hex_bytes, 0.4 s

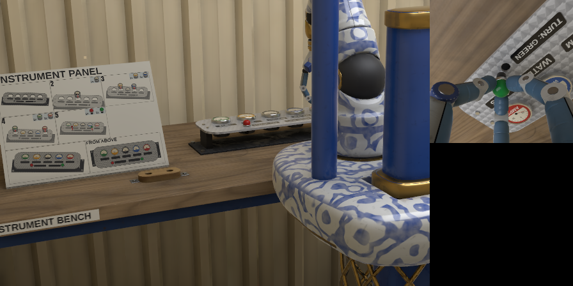R 289 436 1943, 1 100 2, -56 -1 83, 14, tips 0 -15 145, 13 8 145, -14 8 146. Base. Camera 554, -1 28 96, 100 4 0

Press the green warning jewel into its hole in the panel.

85E8248888077EA800FEE800800800800800800800800800800800800
